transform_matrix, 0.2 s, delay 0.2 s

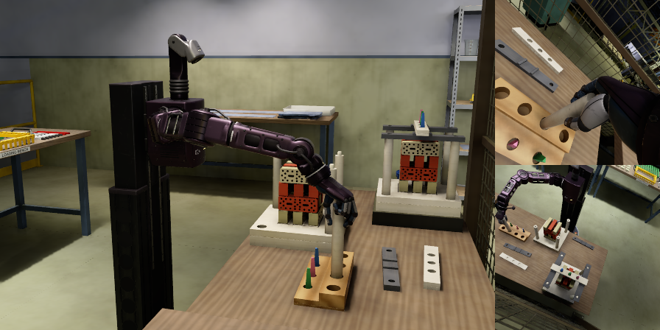R 638 -382 185, 0 0 -100, 100 0 0, 26, tips 13 18 105, 20 56 106, 6 56 106, -8 33 55, -18 32 50. Base. Camera 750 -1594 586, -27 94 -21, 96 28 0
matrix: 0.002 1.000 0.001 0.638 1.000 -0.002 -0.001 -0.382 -0.001 0.001 -1.000 0.185; gripper: 0.026; thumb: 0.013 0.018 0.105; index: 0.020 0.056 0.106; middle: 0.006 0.056 0.106; ring: -0.008 0.033 0.055; little: -0.018 0.032 0.050
base: 0.000 0.000 0.000

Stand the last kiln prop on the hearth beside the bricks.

matrix: 0.002 1.000 0.000 0.638 1.000 -0.002 -0.002 -0.382 -0.002 0.000 -1.000 0.196; gripper: 0.008; thumb: 0.014 0.039 0.099; index: 0.019 0.044 0.102; middle: 0.005 0.047 0.102; ring: -0.008 0.033 0.052; little: -0.018 0.033 0.046
